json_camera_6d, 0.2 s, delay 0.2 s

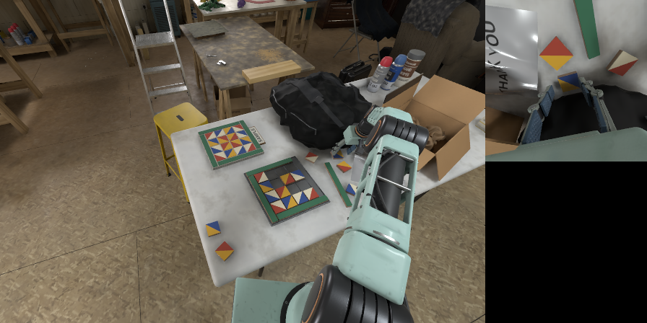R 472 -49 1020, -1 39 92, -100 2 -2, 61. Base. Camera 798, 0 -64 -77
{"arm": {"position": [0.472, -0.049, 1.020], "rotation": [0.026, 0.921, -0.388, -1.000, 0.020, -0.020], "gripper": 0.061}, "base": [0.000, 0.000, 0.000]}

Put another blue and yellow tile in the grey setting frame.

{"arm": {"position": [0.472, -0.050, 1.022], "rotation": [0.029, 0.924, -0.380, -1.000, 0.026, -0.014], "gripper": 0.061}, "base": [0.000, 0.000, 0.000]}
